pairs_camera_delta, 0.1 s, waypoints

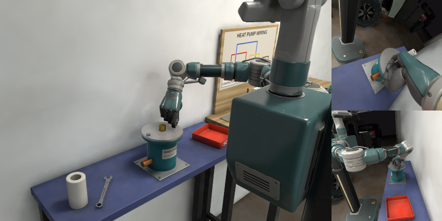R 34 62 1128, -2 93 38, -24 36 -90, 2, tips 19 34 106, 19 58 108, 7 45 62, -10 42 56, -22 41 51. Camera 1407, 2 -93 -38

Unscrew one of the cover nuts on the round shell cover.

position x=-2 y=+1 z=-2 rotation rx=-0.1 ry=-21.8 rz=-8.9 grip=-2 thumb thumb_x=+0 thumb_y=+8 thumb_z=-4 index index_x=+1 index_y=-10 index_z=-5 middle middle_x=+0 middle_y=+0 middle_z=+0 ring ring_x=+0 ring_y=+0 ring_z=+0 little little_x=+1 little_y=-1 little_z=+1
